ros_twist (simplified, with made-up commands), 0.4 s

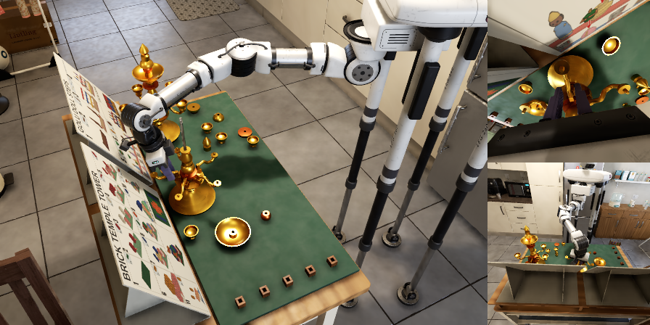R 809 251 138, -25 -3 -97, 13 -99 0, 23. Base. Camera 577 1128 1058, 1 -71 -71, -100 -1 -1

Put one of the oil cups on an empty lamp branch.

twist: {linear: {x: 0.004, y: 0.002, z: 0.010}, angular: {x: 0.00, y: 0.01, z: 0.01}}
gripper: {position: 0.023}
cmd_vel: {linear: {x: 0.000, y: 0.000}, angular: {z: 0.000}}
